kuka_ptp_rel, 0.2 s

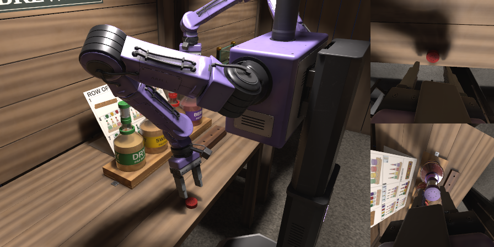R joints 147 24 24 101 -18 -71 108, 507 -214 296, -1 0 -100, -85 -52 0, 40. L joints 121 38 17 143 -87 -48 91, 207 222 69, -26 4 -97, -14 -99 0, 63. Torso joints 745. Base. Camera -190 795 671, 52 -72 -46, -81 -58 -1

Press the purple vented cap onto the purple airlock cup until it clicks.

R: GRIP(29.6)
L: PTP_REL {A1 -0.86, A2 -0.18, A3 0.11, A4 -0.44, A5 -0.73, A6 0.23, A7 0.37}
